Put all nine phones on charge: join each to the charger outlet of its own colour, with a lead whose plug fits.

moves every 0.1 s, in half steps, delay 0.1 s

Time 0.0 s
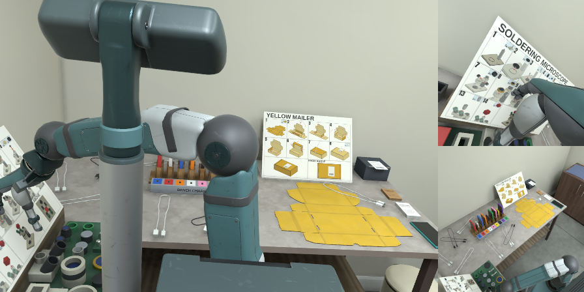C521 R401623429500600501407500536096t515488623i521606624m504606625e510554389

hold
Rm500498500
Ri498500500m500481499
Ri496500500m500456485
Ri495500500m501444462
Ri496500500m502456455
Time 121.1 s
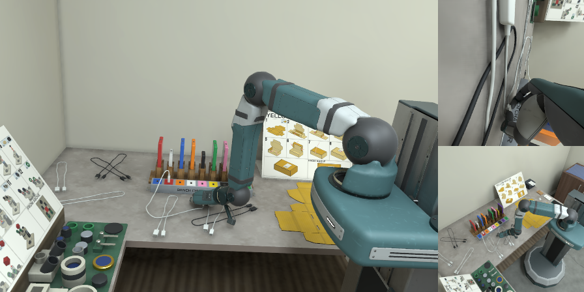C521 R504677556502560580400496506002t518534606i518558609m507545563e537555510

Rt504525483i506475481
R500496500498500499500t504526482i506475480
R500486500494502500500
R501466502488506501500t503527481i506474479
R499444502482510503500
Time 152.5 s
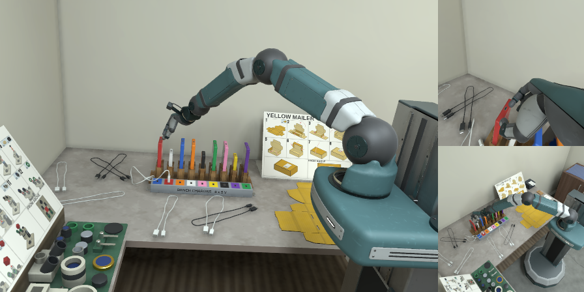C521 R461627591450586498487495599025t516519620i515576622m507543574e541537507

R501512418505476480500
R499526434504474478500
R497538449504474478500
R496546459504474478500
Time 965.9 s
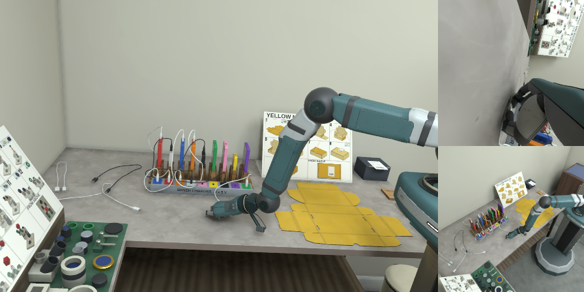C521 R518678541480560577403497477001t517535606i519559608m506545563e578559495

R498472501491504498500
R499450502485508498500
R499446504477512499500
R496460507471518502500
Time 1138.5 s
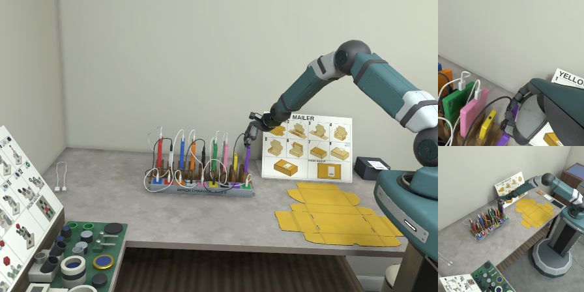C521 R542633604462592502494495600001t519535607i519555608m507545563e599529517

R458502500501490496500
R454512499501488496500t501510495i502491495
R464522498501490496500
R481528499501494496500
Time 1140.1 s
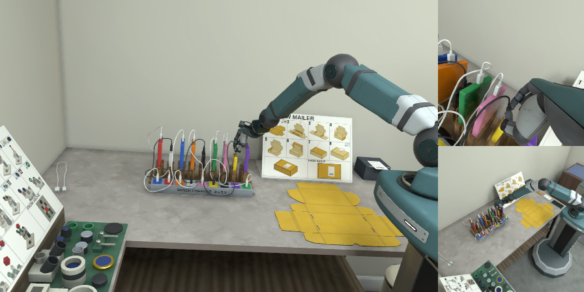C521 R533642604467594500484495599000t519535607i519555608m507545563e594539518

R496500499497510509500t501514492
R498506499
R500512500
R501514502
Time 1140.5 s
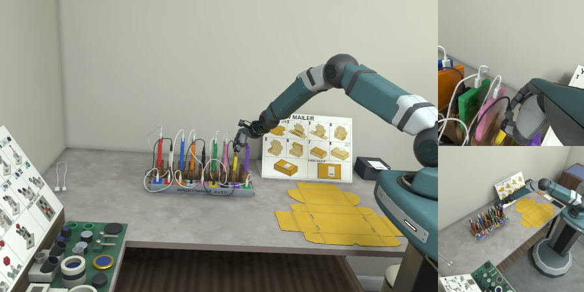C521 R532642604461592500490496599000t519535607i519555609m507545563e594539518

hold
hold
hold
hold
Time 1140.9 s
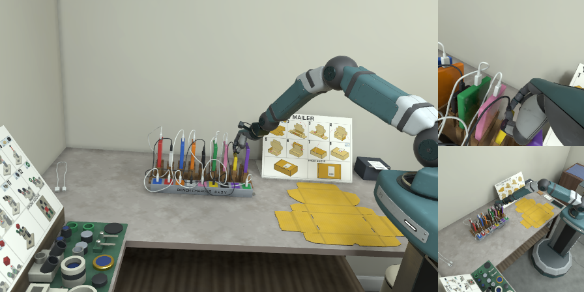C521 R532643604461592500490496599000t519535607i519555609m507545563e593540519

R504504499t502518489i504483488
R506506498t502521487i505481486
R506506500t502523485i505479484
R506504500500502500500t503525482i506477481
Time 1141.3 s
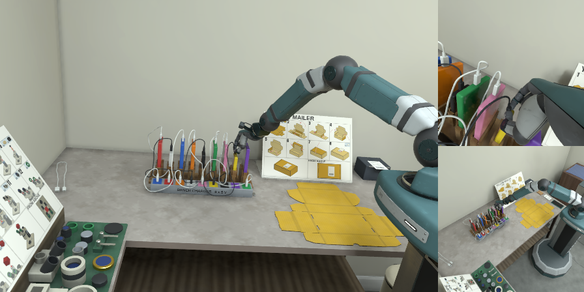C521 R532643604461592500491496599000t519535607i519555608m507545563e594540519

R506504500t503527480i506475479
R506504500
R506504500
R507504502
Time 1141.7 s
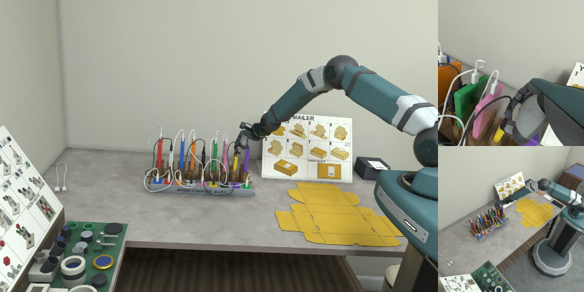C521 R533643605461592501491495600000t520535607i519555609m507545563e594540519

R506506500501496496500
R504508501502492491500
R502510501500488487500
R504510499500488487500
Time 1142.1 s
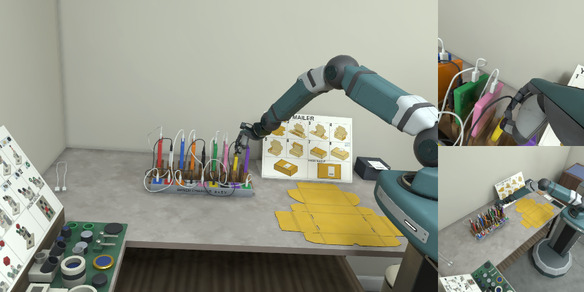C521 R534643605464593500487495599000t520535607i519555609m507545563e594540519

hold
hold
R500506500
hold
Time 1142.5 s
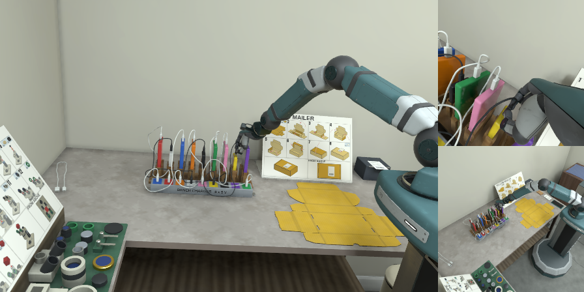C521 R535644605468595499483495598000t520535607i519555609m507545563e594540519

R500506500
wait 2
R498506499
hold
R495506497499498498500
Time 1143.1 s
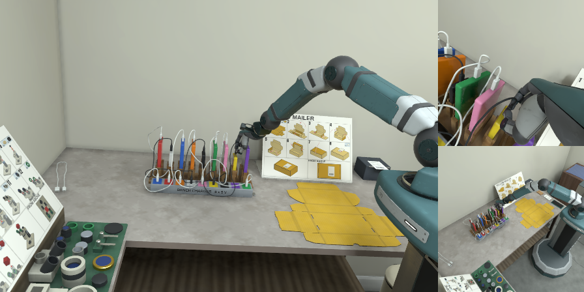C521 R535644605468595499483495598000t520535607i519555609m507545563e594540519

R494508495
hold
R495510497500500500500
hold
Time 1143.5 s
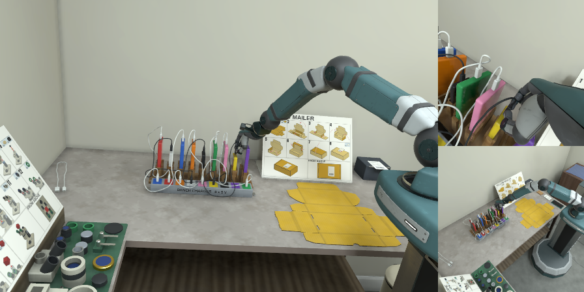C521 R534644605469595499483495598000t520535607i519555609m507545563e594540519

hold
R497508497500494494500
R497506497502486487500t501526480
R495506497504482484500
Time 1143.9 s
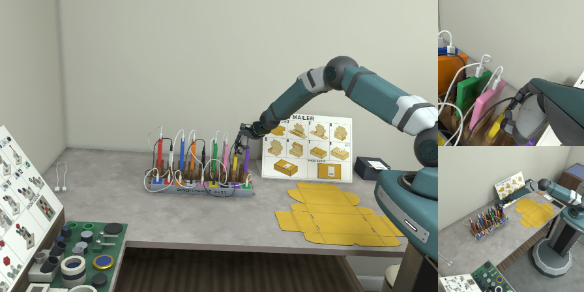C521 R534644605471596499479495598000t520535607i519555609m507545563e594541519

R495508497504484486500
R497510497501488489500
R499510498500494494500
hold
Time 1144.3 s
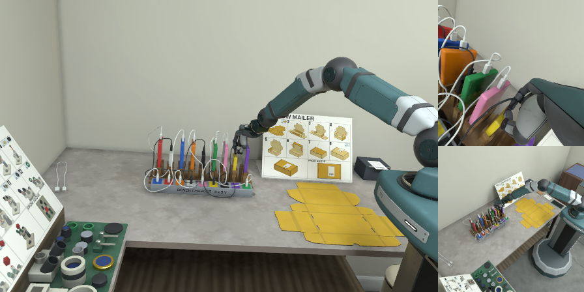C521 R534644605480598499469495595000t519536607i519555609m507545563e593541519

hold
R501512496499502502500t502527480i506474478
R501514496497504503500
R499516496499498498500t502527479i506474477
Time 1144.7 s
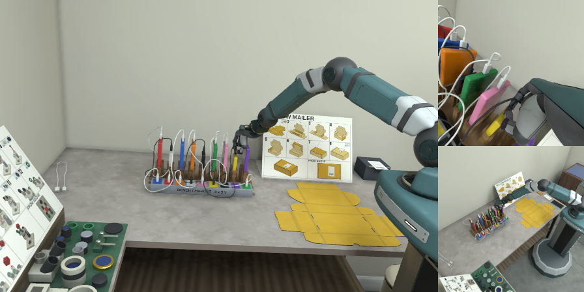C521 R534644604479598499470494595000t519536607i519556609m507545563e593541519

R499518496502492493500
R498520494499496496500
R500522494496502501500
R501524496
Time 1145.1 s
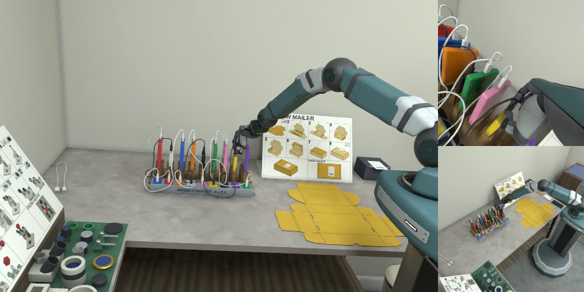C521 R534644605480598500469494595000t518536606i519556609m507545563e593542519

R501524496498500499500
R500524494t503527479
R499516496499498498500
hold
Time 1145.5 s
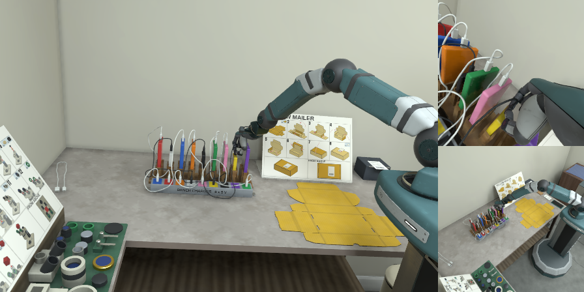C521 R534646604480598499469494595000t518536606i519556609m507545563e593542519

hold
R499508498
R502500499500500500500t503522485i505479484
Rt501508496i502492496
R500500500t500499500i500501500
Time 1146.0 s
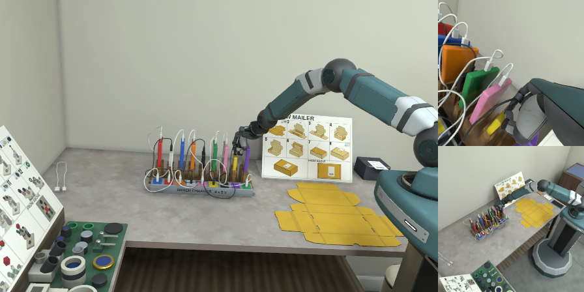C521 R534645604480598499469494595000t518536607i519556609m507545563e593542519

Rt500497500i500503500
Rt500494500i499505500
Rt499489500i498511499m500499505
Rt499491500m500498507
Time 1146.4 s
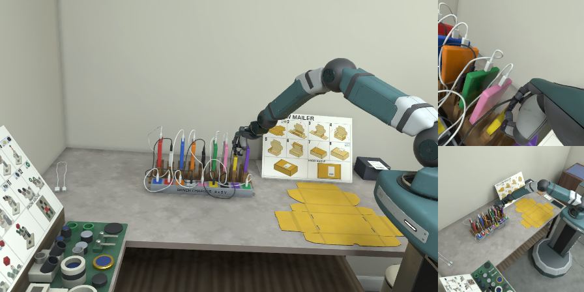C521 R534645604480598499469494595003t518533607i519558609m507545563e593542519

Rt499496500i499506499m500499508
R500492500i500501500m500500506
R502460499i500499500m500500505
R505426496t500502500
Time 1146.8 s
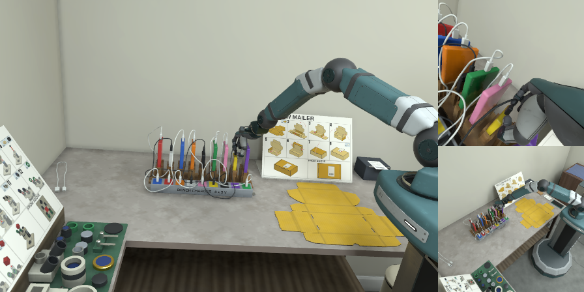C521 R534645604480598499469494595014t517526607i518567608m507544571e593542519

R508412483
R510418464
R513430446500498500500
R518442441
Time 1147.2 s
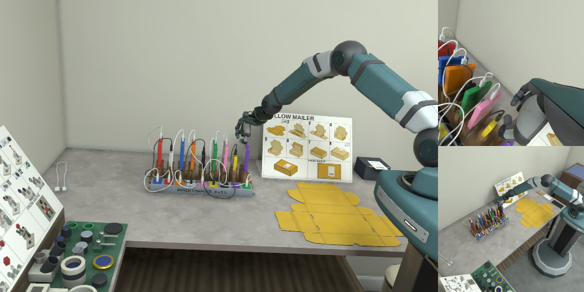C521 R536628601480598500469494595012t517527607i517566608m507543574e596527514

R511466459498498499500
R502490485
hold
hold
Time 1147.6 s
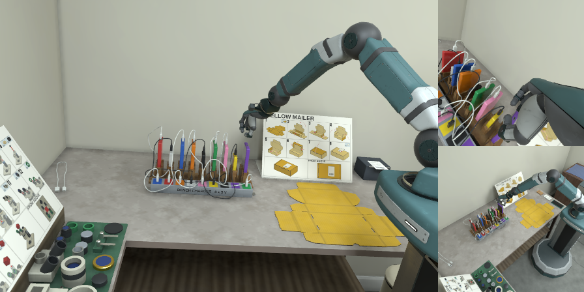C521 R538620592480598499467494594012t517528607i517566608m507543574e599517508

hold
hold
hold
hold
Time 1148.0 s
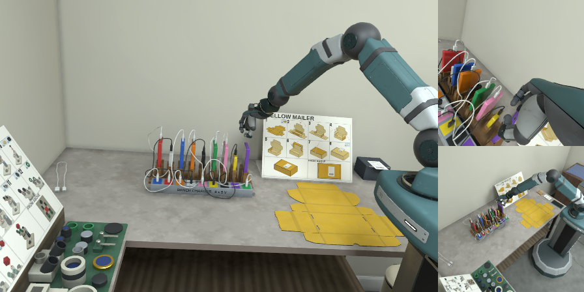C521 R538620592480598499467495594012t517528607i517566608m507543574e599517508

hold
R510498464500498500500t499490501i499511500
R518500428500496500500t498487502i498513501
R522504412502492499500
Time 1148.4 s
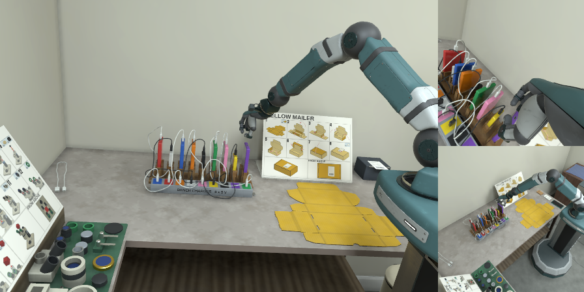C521 R539620589480598498467495594014t517526607i517568608m507543574e599515507

R520508413503490497500
R520518419503484491500
R519526422505480488500
R518532426506478486500
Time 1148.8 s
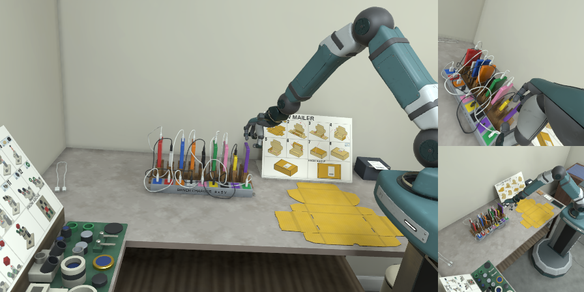C521 R544622571483599499459493591031t515515609i516579609m507543574e601506499

R518534432506476486500
R517536437508474485500
R518534441506476486500
R511520461503486491500
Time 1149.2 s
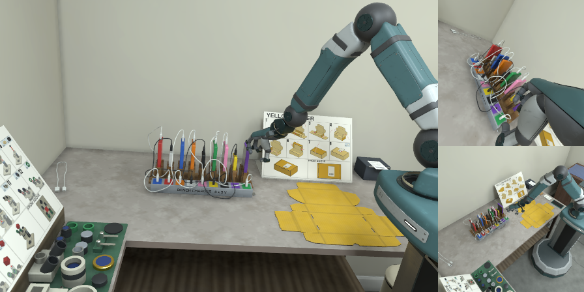C521 R548630556493600503442493581031t515515609i516579609m507543574e600504496

hold
hold
hold
R498500501500500500500
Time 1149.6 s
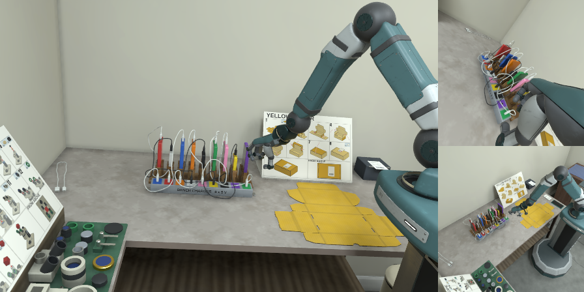C521 R550632551497600505437495577031t515515609i516579609m507543574e599504495

hold
hold
hold
B502500500
B507500500
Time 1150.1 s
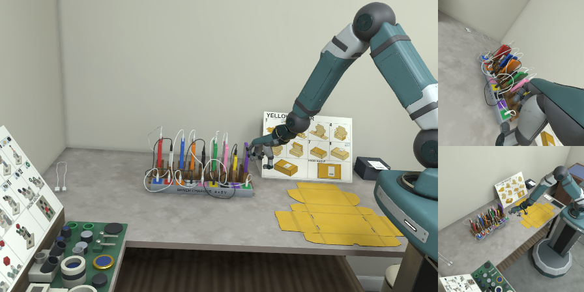C521 R550632551497600504437495577031t515515609i516579609m507543574e599504495

B514500500
B522500500
B530500501
B537500501
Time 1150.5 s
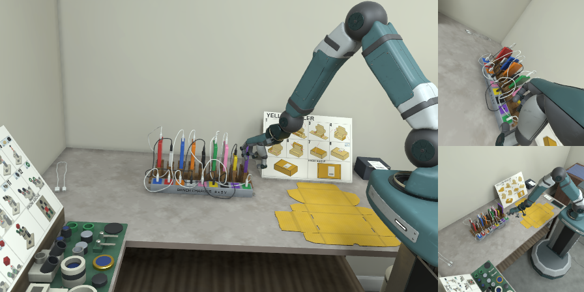C521 R542632550497600504437494577031t515515609i516579609m507543574e594504495

B543500500
B548500500
B554500501
B559500501
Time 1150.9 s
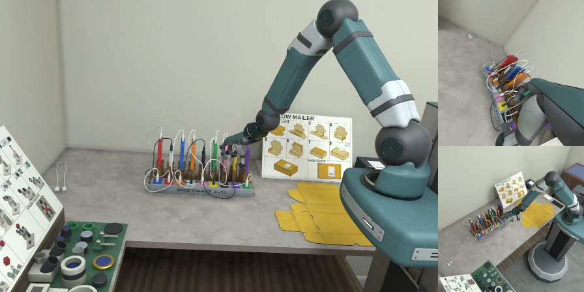C521 R523632549497600504437494577031t515515609i516579609m507543574e575504493

B563500501
B565500501
B568500501
B570500501
